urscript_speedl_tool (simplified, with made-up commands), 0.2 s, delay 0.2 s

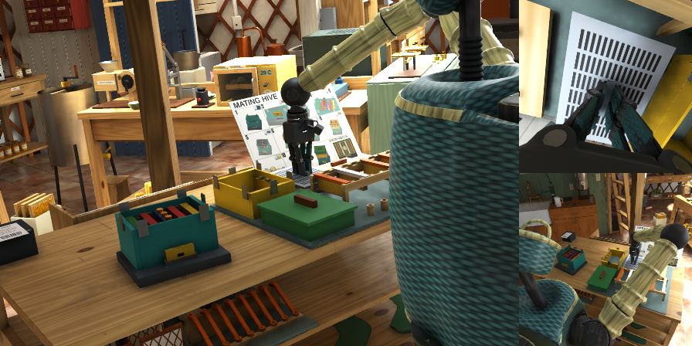R 68 579 1992, 0 100 0, -82 0 -57, 12. Base. Camera 654, -3 28 96, 99 10 0

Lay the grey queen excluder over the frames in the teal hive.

speedl(in_tool([0.028, 0.136, -0.146, 0.01, 0.00, 0.50]), a=5)
rq_move(254)
set_base([0.000, 0.000, 0.00])
